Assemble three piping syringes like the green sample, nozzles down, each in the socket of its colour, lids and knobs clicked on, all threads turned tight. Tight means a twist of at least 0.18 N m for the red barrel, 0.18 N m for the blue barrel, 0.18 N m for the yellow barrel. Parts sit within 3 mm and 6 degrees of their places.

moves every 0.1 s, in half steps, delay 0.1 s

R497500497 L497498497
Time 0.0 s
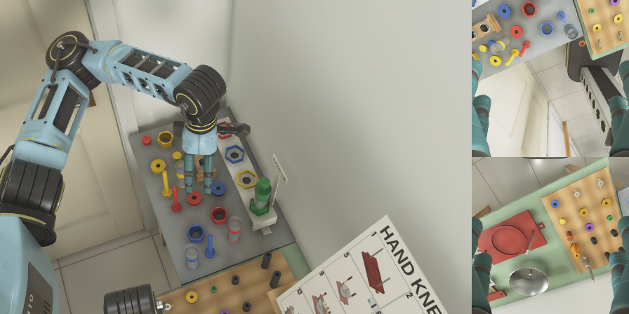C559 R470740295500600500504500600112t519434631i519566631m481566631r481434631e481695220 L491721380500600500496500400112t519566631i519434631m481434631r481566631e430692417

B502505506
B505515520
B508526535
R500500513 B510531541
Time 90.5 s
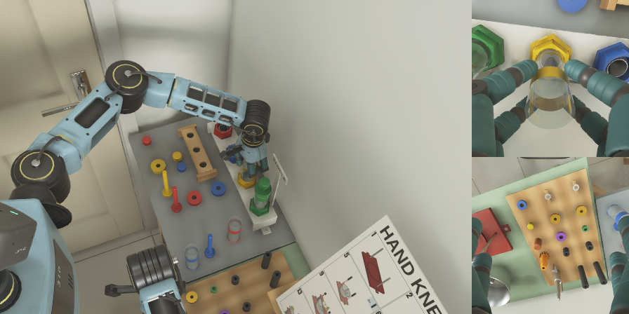C559 R473758317500600500492500600112t519434631i519566631m481566631r481434631e494713244 L522796421500600500443500582021t519519630i519482631m481482630r481520631e448721425

L499498498498406499500i500498500
L499498498500452500500
Lt500501500m500499500r500501500
Lm500499500
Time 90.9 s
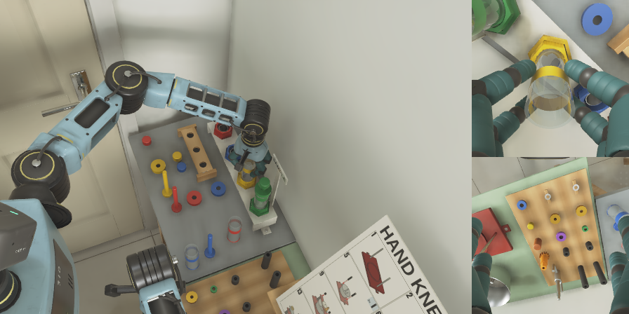C559 R473758317500600500492500600112t519434631i519566631m481566631r481434631e494713244 L522796421500600500410500543023t519519630i519480631m481481630r481520631e448722425

hold
Lt499496500i500505500m500504500r500496500
hold
L499496498500502500500i500505500r500496500
Lt500496500i500505500m500504500r500496500
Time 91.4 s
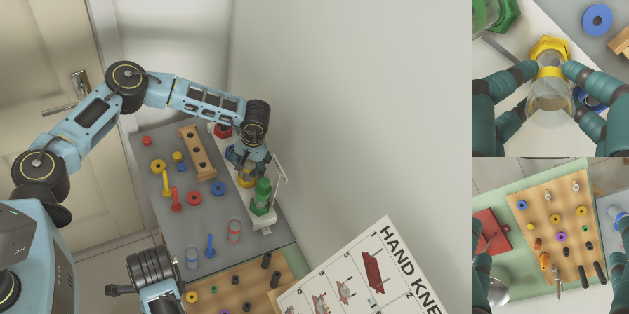C559 R473758317500600500492500600112t519434631i519566631m481566631r481434631e494713244 L522796421500600500410500543018t518517631i519483631m481483631r481517631e448722425

L499498498500510500500t500501500i500500499m500499500r500496500e505494497
L496498499501550498500t500499499i500504498m500502499r500497499e506494500
L496498499501594498500t500494498i500511496m500510497r500491497
L496498499500626500500t500489496i500518493m500517493r500484493
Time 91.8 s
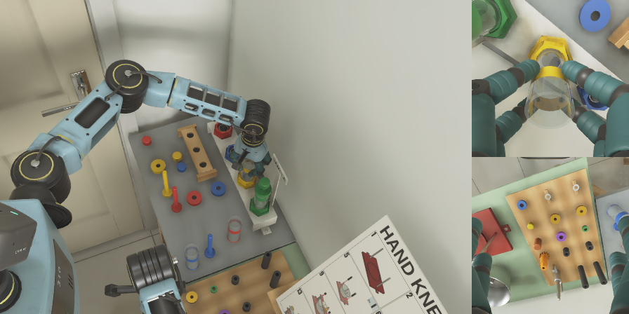C559 R473758317500600500492500600112t519434631i519566631m481566631r481434631e494713244 L522796421500600500418500557017t518517630i519484631m481484631r481516631e448721425

L499498498502636501500t500488496i500520492m500518493r500482492
L499498498502640501500r500482492
L499498498502640501500m500515493
L499498498502642501500i500517492
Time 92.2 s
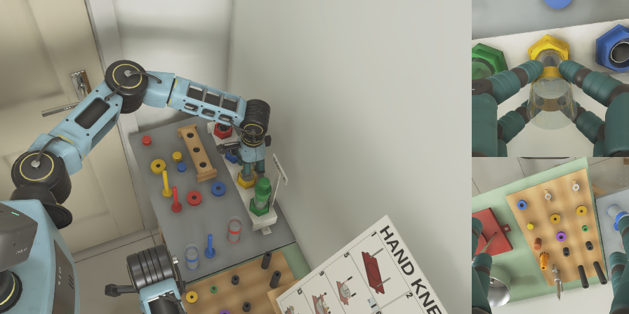C559 R473758317500600500492500600112t519434631i519566631m481566631r481434631e494713244 L522797421500600500486500599012t519515630i519486630m481487630r481514631e448721425

L499498498500642500500
L499498498500642500500e505496497
L496498499501640498500
L497498497502640499500
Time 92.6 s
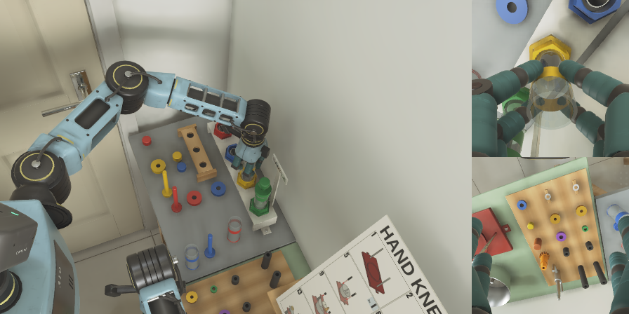C559 R473758317500600500492500600112t519434631i519566631m481566631r481434631e494713244 L522797421500600499566501575012t519515630i519486630m481487630r481514631e448722425

L499498498502640499500
L499498498502642501500
L498498499502634501500
L498498499500594500500
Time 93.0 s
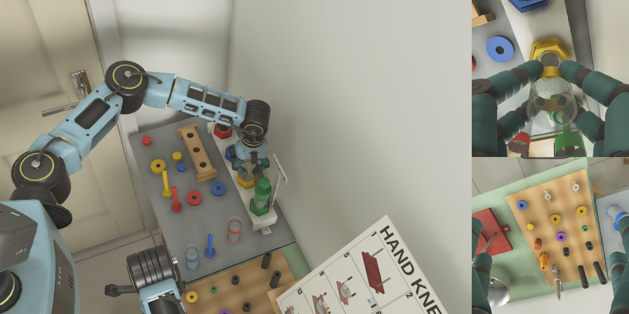C559 R473758317500600500492500600112t519434631i519566631m481566631r481434631e494713244 L522797421500600500600500500012t519515630i519486630m481487630r481514631e448721425

hold
L498498499501516498500
Lt499494498i500511496m500509497r500488495
hold
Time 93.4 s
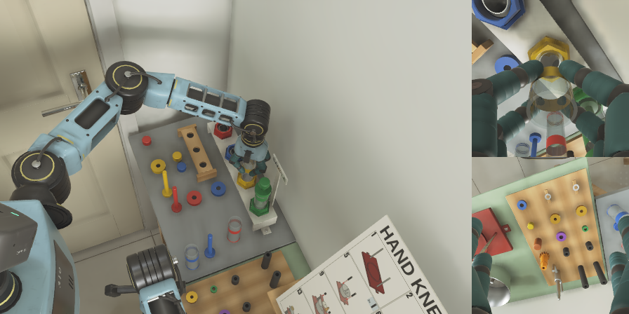C559 R473758317500600500492500600112t519434631i519566631m481566631r481434631e494713244 L522797421500600500595500469012t519515630i519486630m481487630r481514630e448722425

Lt500495498i500509497m500507498r500491496
L499498498500498500500t500498499i500503499m500503499r500497499
Lt500501500i500499500m500500499r500501500
L499498498500498500500t500503500i500497500m500497500r500503500
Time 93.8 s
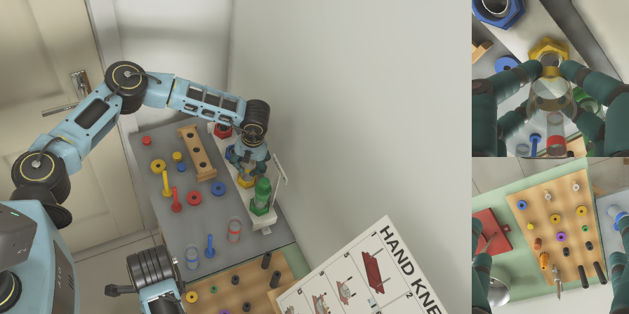C559 R473758317500600500492500600112t519434631i519566631m481566631r481434631e494713244 L522797421500600500595500470014t519516630i519485631m481486630r481515631e447722425

L497498497500490500500t500503500r500503500
L497498497500450500500m500498500
L497498497500406500500i500499500e507494498
L498498499500376500500
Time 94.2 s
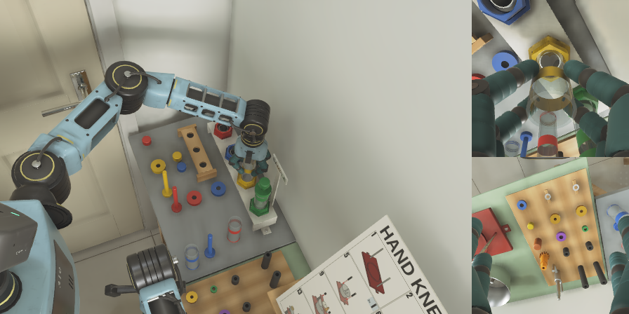C559 R473758317500600500492500600112t519434631i519566631m481566631r481434631e494713244 L522797421500600500599500486020t519519630i519483631m481483630r481518631e447722425

L498498499500364500500
L499498498500360500500
L499498498500358500500
L499496498500358500500
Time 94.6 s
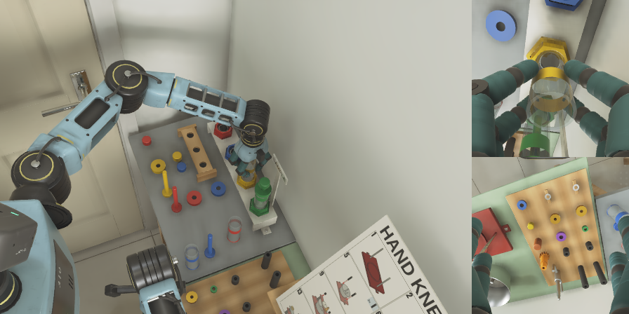C559 R473758317500600500492500600112t519434631i519566631m481566631r481434631e494713244 L522797421500600500578500563021t519519630i519482631m481482630r481518631e448721425

L499496498500360500500
L497498497500360500500
L496498499498360499500e507496498
L498498499498358499500
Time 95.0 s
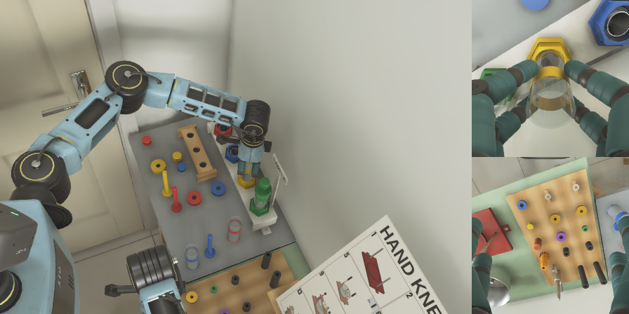C559 R473758317500600500492500600112t519434631i519566631m481566631r481434631e494713244 L522797421500600500503500600021t519519630i519482631m481482630r481518631e448722425

L498498499498358499500
L499498498500360500500
L497498497500368500500
L497498497500408500500
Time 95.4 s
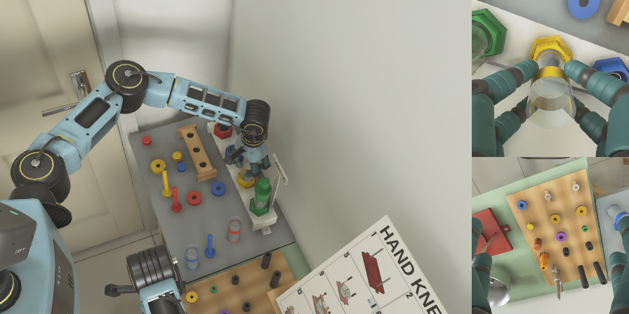C559 R473758317500600500492500600112t519434631i519566631m481566631r481434631e494713244 L522797421500600500427500568021t519519630i519482631m481482630r481518631e448721425

L497498497500452500500
L499498498
hold
hold
